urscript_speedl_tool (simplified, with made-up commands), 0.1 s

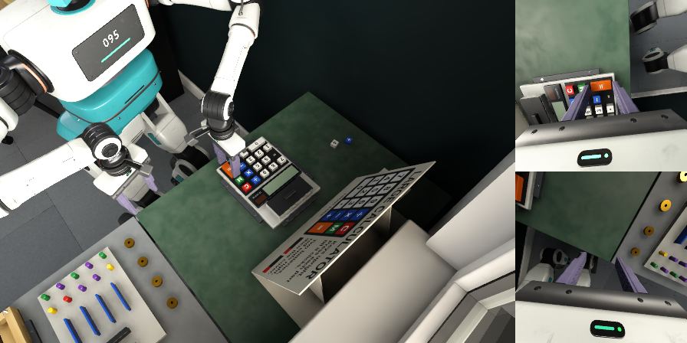R -339 818 423, 0 100 0, -52 0 -85, 70. L -113 854 544, 0 100 0, -67 0 75, 55. Base. Camera 905, -3 85 52, 100 3 0

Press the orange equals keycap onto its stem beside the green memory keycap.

right: speedl(in_tool([0.000, 0.000, 0.000, 0.00, 0.00, 0.00]), a=5)
right: rq_move(116)
left: speedl(in_tool([-0.087, -0.039, -0.058, 0.01, 0.06, -0.47]), a=5)
left: rq_move(180)
set_base([0.000, 0.000, 0.00])
